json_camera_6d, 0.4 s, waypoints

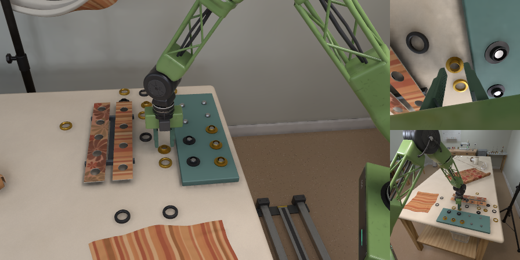R -99 49 1158, -4 78 62, 99 -5 13, 38. Base. Camera 784, 4 -78 -62
{"arm": {"position": [-0.099, 0.049, 1.158], "rotation": [-0.133, -0.623, 0.771, 0.990, -0.055, 0.127], "gripper": 0.038}, "base": [0.000, 0.000, 0.000]}

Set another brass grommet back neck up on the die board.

{"arm": {"position": [-0.100, 0.060, 1.166], "rotation": [-0.133, -0.624, 0.770, 0.990, -0.053, 0.129], "gripper": 0.038}, "base": [0.000, 0.000, 0.000]}
